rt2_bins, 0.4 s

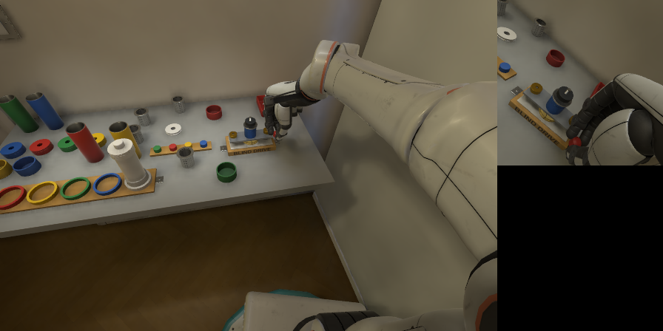R 560 135 108, 4 2 -100, 91 41 5, 6, tips 21 51 176, 34 78 177, 9 79 178, -15 61 79, -32 60 72. Base. Camera 19 164 556, 66 7 -74, 10 -100 0

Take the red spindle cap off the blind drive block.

0 107 90 81 126 132 127 255 128 128 128 128 128 128 128 128 128 128 128 128 128 128 128 128 128 128
